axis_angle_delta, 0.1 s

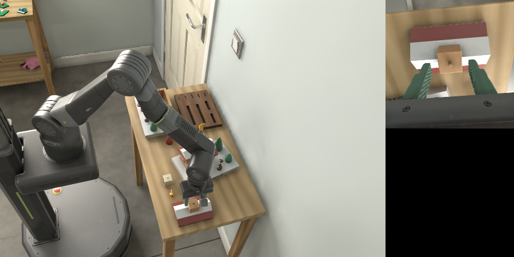R 488 -358 89, 0 0 -100, -100 -1 0, 53. Base. Camera 210 -938 1273, 24 59 -77, 95 -30 7

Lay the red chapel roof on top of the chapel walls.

position: 0.1 0.0 -2.4; rotation: -0.85 0.51 -0.14 0.1
base: 0.0 0.0 0.0
